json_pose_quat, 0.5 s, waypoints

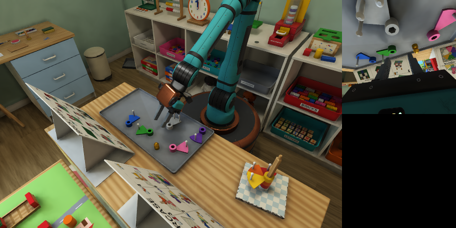R 421 -360 78, 37 -52 -77, 81 58 0, 46. Camera 1014 -282 688, -72 -3 -69, 1 100 -6
{"arm": {"position": [0.421, -0.360, 0.078], "rotation": [0.302, 0.430, 0.837, -0.154], "gripper": 0.046}}

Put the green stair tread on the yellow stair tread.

{"arm": {"position": [0.409, -0.383, 0.071], "rotation": [0.304, 0.433, 0.834, -0.158]}}
